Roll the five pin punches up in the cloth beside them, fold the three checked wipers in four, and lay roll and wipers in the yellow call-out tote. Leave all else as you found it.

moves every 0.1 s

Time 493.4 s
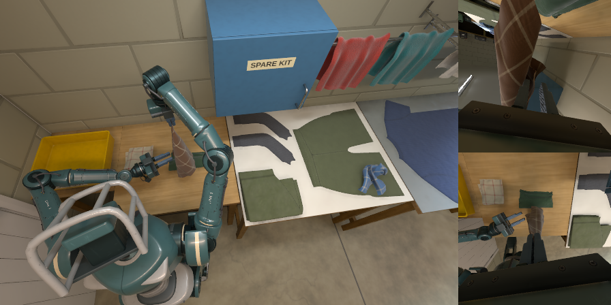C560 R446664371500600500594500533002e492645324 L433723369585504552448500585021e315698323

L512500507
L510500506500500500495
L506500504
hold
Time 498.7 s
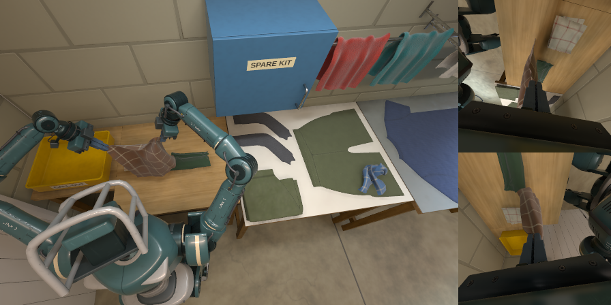C560 R434679362457590492526504404002e511646316 L376687358542590508488497599002e309657294

R497510499497511502500 L494493499498503507500
R497510500497510502500 L495494499498502506500
R498509500498508501500e507506502 L496496499498502506500e509491502
R498508499498507501500e507507503 L496496500498502505500
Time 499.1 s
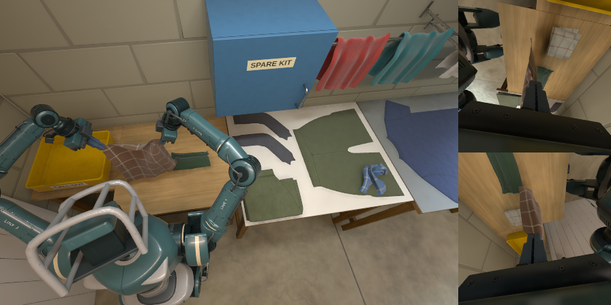C560 R433683362454589496511501401002e513647315 L373685357533594504491499600002e313654295

R499505500499504501500 L498497500
hold
hold
hold
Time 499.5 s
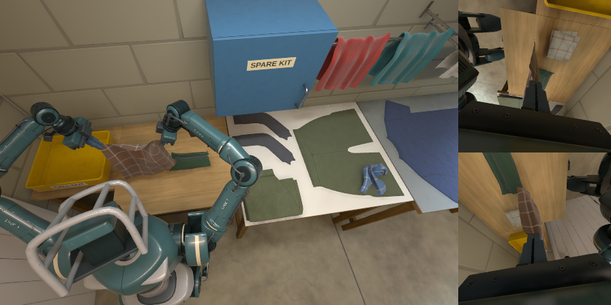C560 R432685362453588496508500400002e514648315 L372684357531595503492500600002e314653296

hold
hold
hold
hold
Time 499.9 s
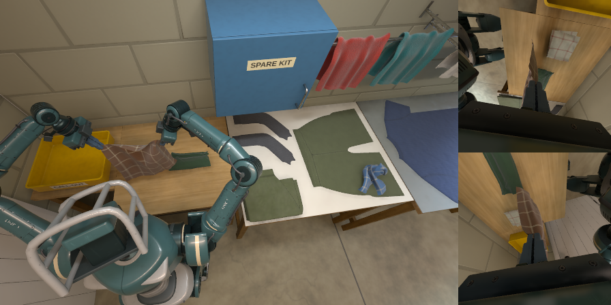C560 R432684362453588496508500400002e514648315 L373684357531595503492500600002e314653296

hold
hold
hold
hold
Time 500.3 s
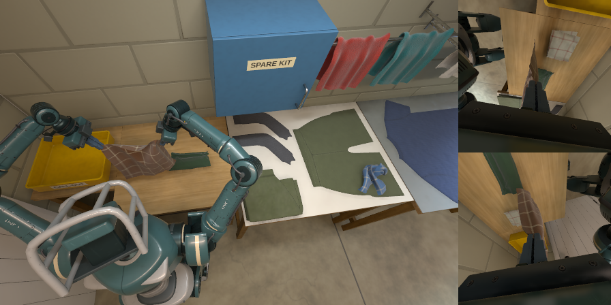C560 R432684362453588496508500400002e514648315 L373684357531595503492500600002e314653296

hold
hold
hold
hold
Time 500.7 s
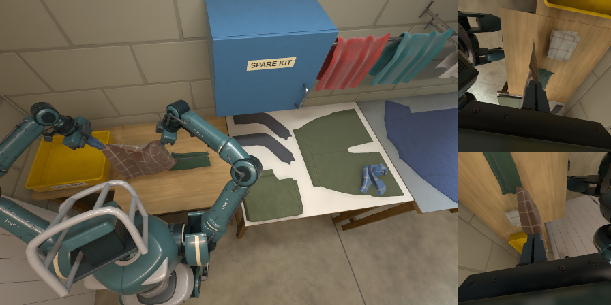C560 R432684362453588496508500400002e514648315 L373684357531595503492500600002e314653296

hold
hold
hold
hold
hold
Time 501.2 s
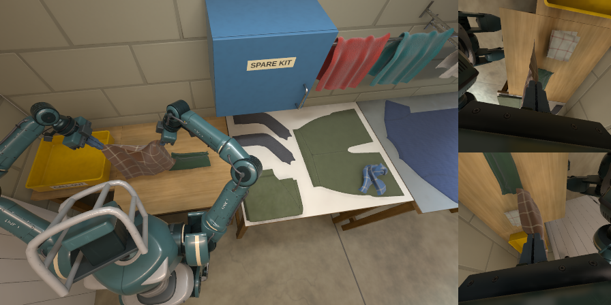C560 R432684362453588496508500400002e514648315 L373684357531595503492500600002e314653296

R501510499500501500500 L499511499
R503521498 L497522498
R503526498 L496526498
R503525498 L496525497
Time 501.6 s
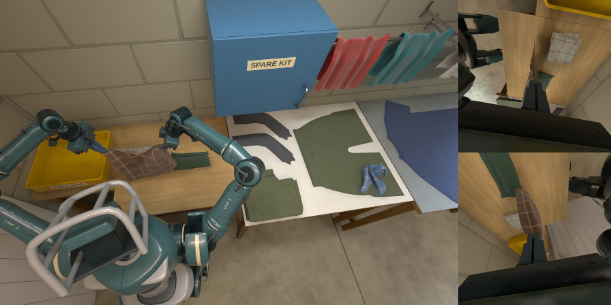C560 R433693361453588497507500400002e517650316 L371693356531595503492500600002e311656295

R502523496 L498522496
R501518495 L500518495e495503496
R501516495 L501516494
R501516493 L500515493
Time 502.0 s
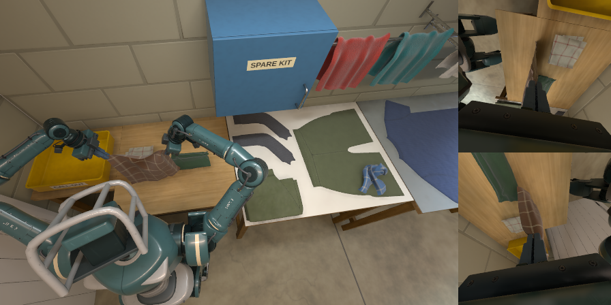C560 R434700359453588497507500400002e520652316 L371700354531595503492500600002e308659294

R501513488499500500500e505500495 L500513489499500500500
R501510483e506500493 L501511483
R502509480499500500500e509505496 L502509480499500500500
R502509481498500500500e511509499 L502508481498501500500
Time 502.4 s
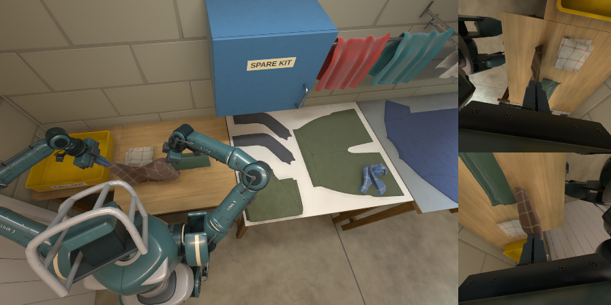C560 R434706352453588496507499400002e523654314 L372705348531595502492501600002e305661290

R502509481e509507498 L502509481
R502509481498500499500 L502510480498500500500
R502509479497500499500 L501510479497500500500
R502512478496500500500 L501511478495500500500
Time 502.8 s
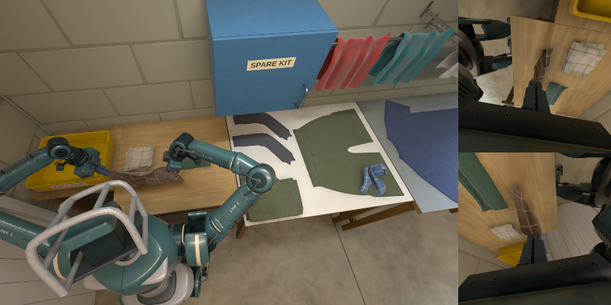C560 R435710343454588492507495400002e527656313 L372710338531595498492505600002e301664287

R502513478495500500500 L502512478495500500500e492513497
R502512478495500499500 L502512477495500500500e491514497
R502511477495500499500 L502512477495500499500
R502512477495500500500 L502512478495500499500
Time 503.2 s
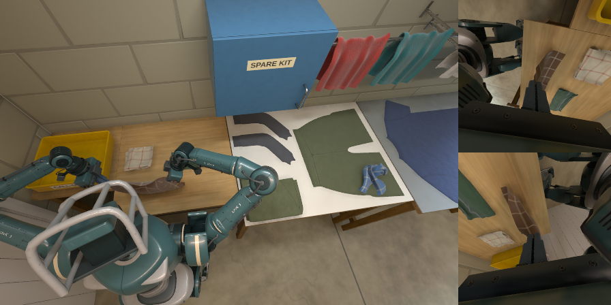C560 R436715334454588487507489401002e529657311 L373715329532594492492511599002e298668285

R502515481494500500500 L502515481494501500500
R502518484493500499500e501503503 L501518483493501500500
R501519485493500499500e499503504 L501519485493500499500
R501519485493500500500e500505505 L501519485493500499500
